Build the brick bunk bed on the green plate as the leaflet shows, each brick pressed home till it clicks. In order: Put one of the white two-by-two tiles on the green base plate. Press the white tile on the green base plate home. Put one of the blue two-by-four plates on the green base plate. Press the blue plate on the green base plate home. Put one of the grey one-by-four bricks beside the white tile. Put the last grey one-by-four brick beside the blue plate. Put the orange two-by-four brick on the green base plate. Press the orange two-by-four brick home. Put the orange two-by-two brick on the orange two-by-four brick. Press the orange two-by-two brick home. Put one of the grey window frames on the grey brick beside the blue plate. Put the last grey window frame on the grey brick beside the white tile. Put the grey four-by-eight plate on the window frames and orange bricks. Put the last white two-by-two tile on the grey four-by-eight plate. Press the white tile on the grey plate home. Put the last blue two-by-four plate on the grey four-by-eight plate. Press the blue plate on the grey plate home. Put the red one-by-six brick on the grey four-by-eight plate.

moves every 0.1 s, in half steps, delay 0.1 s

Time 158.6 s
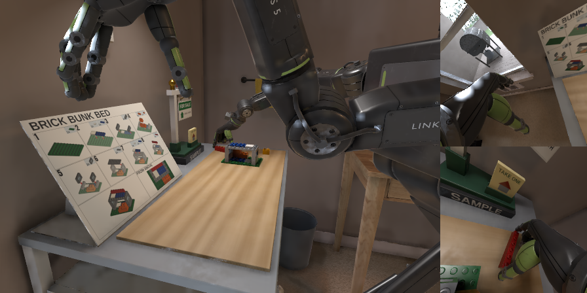C515 R501581533500600500422500562072t515488623i515606624m506544574r490540566l479539559e590502507 L473504326501600500599499511096t515512623i521394624m504394625r487393622l472396602e535516342

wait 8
Rt500506501i500497501
Rt500508502i500495502
Rt500507501i500496501
Rt500505501i500495501
Rt500516502i500485503m500500498r500500499l500500499
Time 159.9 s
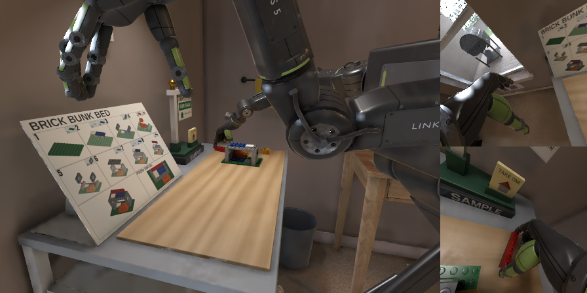C515 R501581533500600500422500562066t515493624i515603625m506544574r490540566l479539559e590502507 L473504326501600500599499511096t515512623i521394624m504394625r487393622l472396602e535516342

Rt501529503i500474504m500500497r500500497l500500497
Rt501536501i501468503m500500497
R505476496t502537501i501469503m500500497r500500497
R506446492m500500497r500500497l501501498
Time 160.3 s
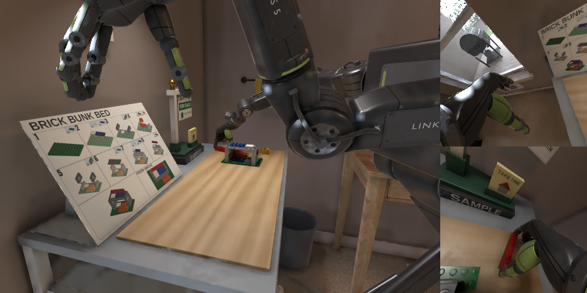C515 R501580533500600500422500562064t515492624i515599626m506544571r490540563l479539557e590501507 L473504326501600500599499511096t515512623i521394624m504394625r487393622l472396602e535516342

R510414478500496500500i501472502m500500497l501501498
R519400453500488500500t501538501i501472502m500500497r500500497l501501498e549482502
R531412425500482500500m500500497l500500498
R539436401500478500500m500500497r500501497l500500498
